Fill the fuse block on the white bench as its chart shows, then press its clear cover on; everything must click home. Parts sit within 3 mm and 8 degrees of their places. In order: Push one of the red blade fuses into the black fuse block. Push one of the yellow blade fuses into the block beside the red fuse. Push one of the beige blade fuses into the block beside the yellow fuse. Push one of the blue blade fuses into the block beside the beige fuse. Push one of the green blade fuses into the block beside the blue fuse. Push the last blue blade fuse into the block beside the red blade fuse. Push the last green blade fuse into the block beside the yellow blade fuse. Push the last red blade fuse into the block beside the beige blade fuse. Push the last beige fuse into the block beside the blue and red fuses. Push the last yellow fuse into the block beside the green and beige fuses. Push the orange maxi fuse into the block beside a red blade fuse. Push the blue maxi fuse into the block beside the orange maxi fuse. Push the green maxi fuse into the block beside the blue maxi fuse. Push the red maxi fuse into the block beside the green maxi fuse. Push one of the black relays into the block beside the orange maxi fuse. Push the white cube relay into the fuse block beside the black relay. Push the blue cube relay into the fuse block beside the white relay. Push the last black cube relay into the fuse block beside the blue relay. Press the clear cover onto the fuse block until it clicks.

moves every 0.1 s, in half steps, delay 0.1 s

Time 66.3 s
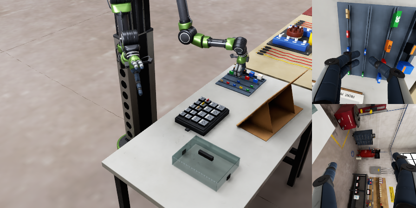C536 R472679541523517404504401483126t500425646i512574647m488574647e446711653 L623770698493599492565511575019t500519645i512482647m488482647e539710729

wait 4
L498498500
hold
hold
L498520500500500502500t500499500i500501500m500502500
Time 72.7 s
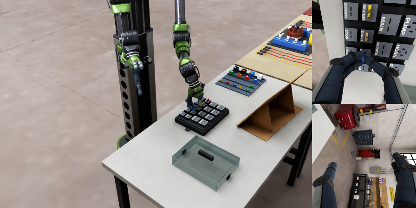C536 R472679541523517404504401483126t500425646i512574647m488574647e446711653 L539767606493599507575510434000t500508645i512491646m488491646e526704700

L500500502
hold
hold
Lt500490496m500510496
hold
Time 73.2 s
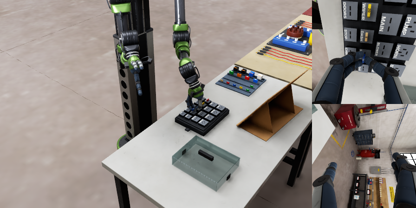C536 R472679541523517404504401483126t500425646i512574647m488574647e446711653 L539767606493600507575510434000t500508645i512491646m488491646e526704700

hold
L501498504
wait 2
L501502504500496500500
L501506504500494500500
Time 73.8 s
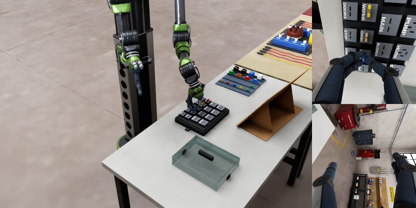C536 R472679541523517404504401483126t500425646i512574647m488574647e446711653 L540767606493600507575510434000t500508645i512491646m488491646e526704700

L501508504
L501508504
L500508502
L501510504
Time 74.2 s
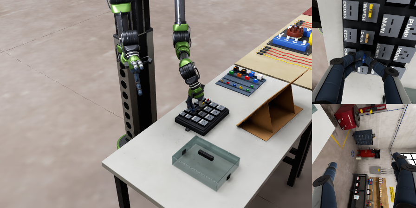C536 R472679541523517404504401483126t500425646i512574647m488574647e446711653 L540769606493599507576510436000t500508645i512491646m488491646e527704700

L499512504
L499516504
L499516506
L499518506500500500500
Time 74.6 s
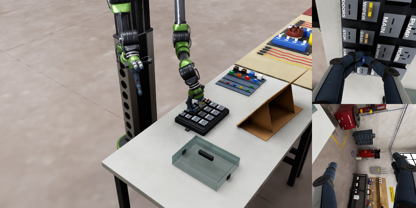C536 R472679541523517404504401483126t500425646i512574647m488574647e446711653 L540770606493600506576510436000t500508645i512492646m488491646e527704700

hold
hold
hold
L499508506t500493497i500507497m500507497
L501504506t500498499i500503499m500503499
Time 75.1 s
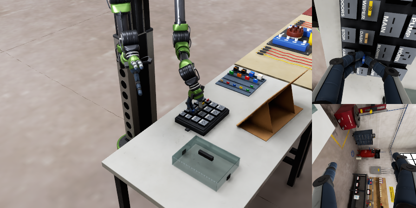C536 R472679541523517404504401483126t500425646i512574647m488574647e446711653 L540770606493600506576509436000t500508645i512491646m488491646e526704700

L501502504t500501500i500499500m500499500
L501500504t500502500i500498500m500498500
L501498504t500503500i500497500m500497500
L501496504
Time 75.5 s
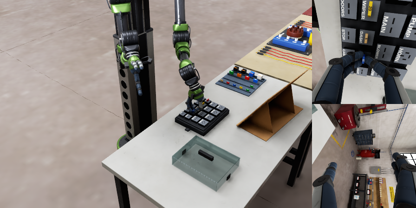C536 R472679541523517404504401483126t500425646i512574647m488574647e446711653 L540770606493600506576510436002t500509645i512490646m488489646e527704700

L501494504i500498500
L500494502t500503500i500499500
L499494502m500499500
Lt500502501i500499501
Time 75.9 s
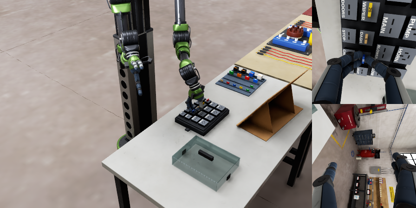C536 R472679541523517404504401483126t500425646i512574647m488574647e446711653 L540770606493600507576510436008t500513645i512487646m488488646e527704700

hold
Lt500501501m500499501
Lt500501500
hold
L500490502498502500500
L499484502500506502500
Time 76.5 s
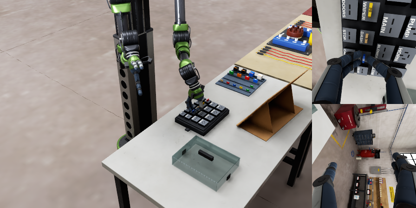C536 R472679541523517404504401483126t500425646i512574647m488574647e446711653 L540769606493600506576510436012t500515645i512486647m488486647e526704700

L499482502
hold
hold
hold
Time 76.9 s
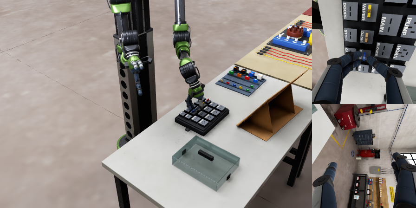C536 R472679541523517404504401483126t500425646i512574647m488574647e446711653 L540767606492599507575511434012t500515645i512486647m488486647e527704700

Lt500492499i500507498m500508498
Li500509497m500509497
Lt500492498i500508497m500509497
Lt500495499i500506498m500506498
Lt500497499
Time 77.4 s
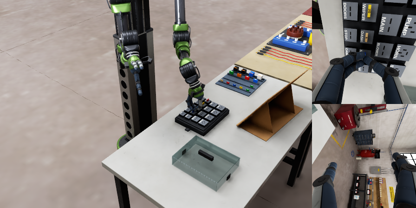C536 R472679541523517404504401483126t500425646i512574647m488574647e446711653 L540767606492599507575511434000t500507644i512495644m488495644e527704700

Lm500502499
Li500502499
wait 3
L501502504
L501506504
L499510504
L499514506m500502499
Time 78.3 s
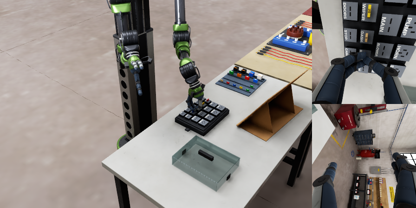C536 R472679541523517404504401483126t500425646i512574647m488574647e446711653 L540768606492599507575511434000t500506644i512496643m488496643e527704700

L499520506t500497499i500502499m500503499
L499520506t500495499i500503500m500504499
L499520506t500494498
Lt500493498
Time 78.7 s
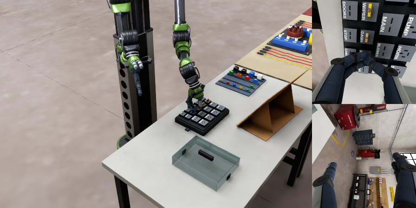C536 R472679541523517404504401483126t500425646i512574647m488574647e446711653 L540769606492599507575510434000t500506644i512496643m488497643e527704700

Lt500493497i500502499m500504499
Lt500492497
L499514506t500500499i500502499m500503499
L499508506500500500500t500501500i500501500m500501500
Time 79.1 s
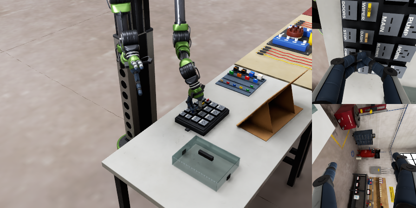C536 R472679541523517404504401483126t500425646i512574647m488574647e446711653 L540769606492599506575510434000t500504644i512496643m488496643e527704700

L501504504i500500501m500499500
L501498504t500502501i500498501m500497501
L503490503t500503501i500496501m500496501
L511466512500494500500t500505500i500495500m500495500
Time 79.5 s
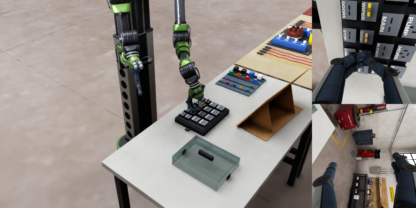C536 R472679541523517404504401483126t500425646i512574647m488574647e446711653 L540768606492599507575510434000t500507644i512496643m488495643e527704700

L526442523498486500500t500510501i500490502m500491502
L555442545498474500500t500510501i500491502m500491502
L583460567500464500500i500492502m500492502
L602482579502456500500i500495502
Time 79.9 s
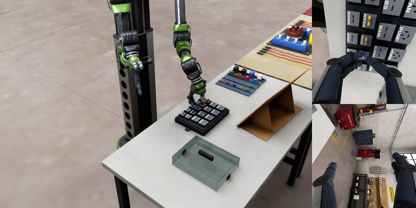C536 R472679541523517404504401483126t500425646i512574647m488574647e446711653 L545760610491600505581510442013t500516645i512486645m488487645e528706705

L610492584502454500500t500502500m500497501
L612498583500452500500m500498501
L610498584500452500500i500499500
L610500584502452500500
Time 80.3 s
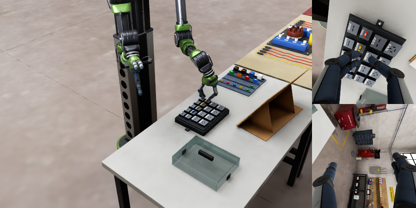C536 R472679541523517404504401483126t500425646i512574647m488574647e446711653 L564759624490599502593510466019t500519645i512483647m488483646e532708713

L608500584502452500500
L610498584501454498500
L610500584501454498500
L610500584501454498500
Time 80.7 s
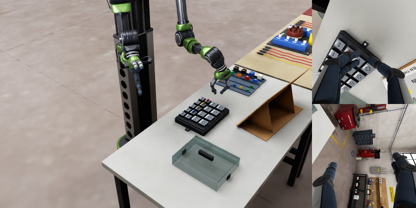C536 R472679541523517404504401483126t500425646i512574647m488574647e446711653 L583759638489599500599511494019t500519645i512482646m488483646e534709718

L608500586502452500500
L608498584500452500500
L608498584500452500500
L610498584500454498500
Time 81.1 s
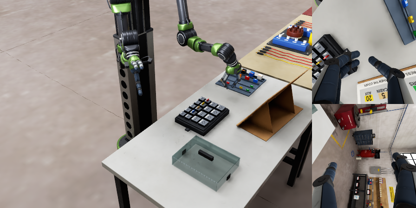C536 R472679541523517404504401483126t500425646i512574647m488574647e446711653 L602759653489599497597511522020t500519645i512482646m488483646e539709719

L610500584501454498500
L610500584501454498500
L608500584502452500500
L607506582502452500500
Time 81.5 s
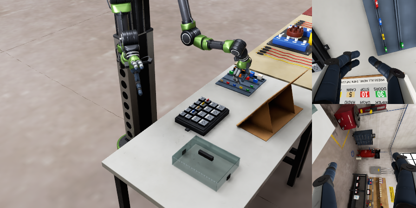C536 R472679541523517404504401483126t500425646i512574647m488574647e446711653 L621759667491599494587511548020t500519645i512482646m488483646e547707718

L603516581502454500500
L588538568500458498500
L568554554500464498500
L538554532500476498500
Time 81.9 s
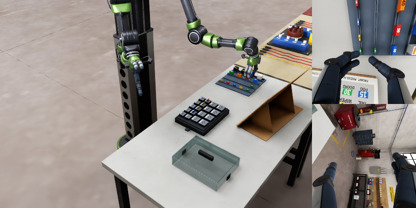C536 R472679541523517404504401483126t500425646i512574647m488574647e446711653 L638763680492599492571511570020t500519645i512482646m488483646e557704717

L518540514
L503524503
L498512500
hold
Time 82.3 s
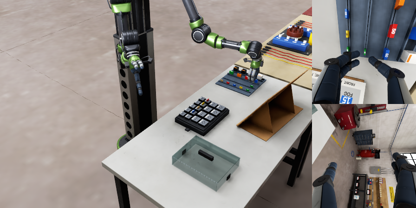C536 R472679541523517404504401483126t500425646i512574647m488574647e446711653 L642770682493599492565511575020t500519645i512482646m488483646e559703717

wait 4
L498498500
hold
hold
L498520500500498502500t500499500i500501500m500501500
